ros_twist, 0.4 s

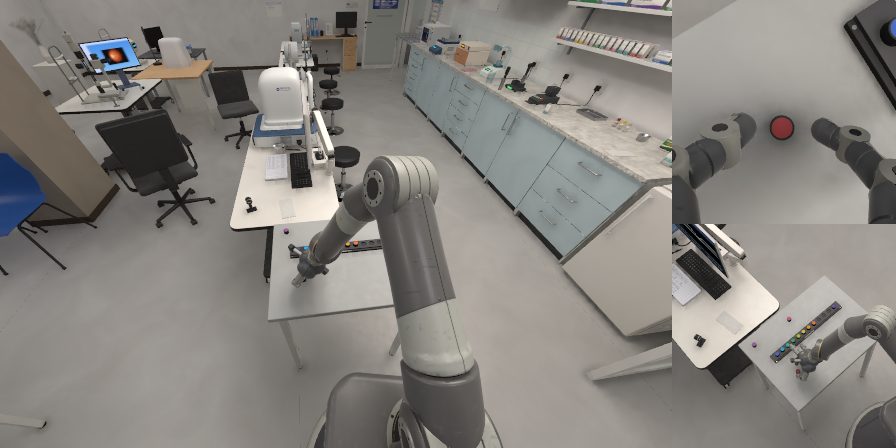R 556 339 55, 22 39 -90, 91 -41 5, 44, tips 0 -35 176, 30 124 157, 0 33 178, -30 125 157. Camera 21 163 898, 70 5 -72, 8 -100 0

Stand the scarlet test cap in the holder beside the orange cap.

twist: {linear: {x: -0.001, y: -0.001, z: -0.021}, angular: {x: 0.00, y: 0.00, z: 0.00}}
gripper: {position: 0.034}
thumb: {thumb_x: 0.000, thumb_y: 0.012, thumb_z: 0.000}
index: {index_x: 0.000, index_y: 0.000, index_z: 0.000}
middle: {middle_x: 0.000, middle_y: -0.013, middle_z: -0.001}
ring: {ring_x: 0.000, ring_y: 0.000, ring_z: 0.000}
